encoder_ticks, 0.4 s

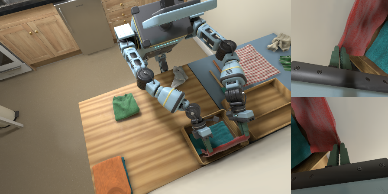R joints 125 4 -97 39 50 -39 -27, 864 -79 961, 88 5 -47, 47 -11 88, 6. L joints 125 12 -96 45 52 -38 -28, 865 135 958, 88 -6 -47, -48 -14 -87, 5. Torso joints 324. Base. Camera 847 -376 1704, -45 13 -88, 36 93 -5
3471,2089,944,2492,2618,1599,1744,6,3468,2183,956,2563,2634,1616,1732,5,324,0,0,2048

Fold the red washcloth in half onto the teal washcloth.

3468,2090,943,2495,2612,1599,1751,7,3465,2184,955,2566,2627,1617,1740,7,324,0,0,2048
